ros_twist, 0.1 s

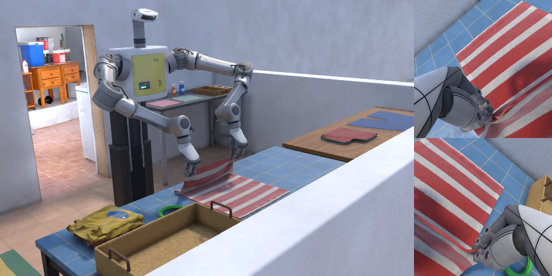R 578 -147 128, -34 0 -94, 94 1 -34, 0, tips 17 42 135, 26 53 135, 7 55 136, -11 51 131. L 576 166 127, -34 0 -94, -94 0 34, 0, tips 17 -44 134, 25 -54 136, 3 -55 135, -11 -51 131. Base. Camera 1906 -1326 810, -69 67 -28, 71 71 -3

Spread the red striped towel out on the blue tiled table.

right_twist: {linear: {x: 0.083, y: -0.002, z: -0.067}, angular: {x: 0.01, y: 0.29, z: 0.00}}
right_gripper: {position: 0.000}
right_thumb: {thumb_x: 0.000, thumb_y: 0.000, thumb_z: 0.000}
right_index: {index_x: 0.000, index_y: 0.000, index_z: 0.000}
right_middle: {middle_x: 0.000, middle_y: 0.000, middle_z: 0.000}
right_ring: {ring_x: 0.000, ring_y: 0.000, ring_z: 0.000}
left_twist: {linear: {x: 0.082, y: 0.002, z: -0.065}, angular: {x: 0.03, y: 0.25, z: 0.00}}
left_gripper: {position: 0.000}
left_thumb: {thumb_x: 0.000, thumb_y: 0.000, thumb_z: 0.000}
left_index: {index_x: 0.000, index_y: 0.000, index_z: 0.000}
left_middle: {middle_x: 0.000, middle_y: 0.000, middle_z: 0.000}
left_ring: {ring_x: 0.000, ring_y: 0.000, ring_z: 0.000}
cmd_vel: {linear: {x: 0.000, y: 0.000}, angular: {z: 0.00}}
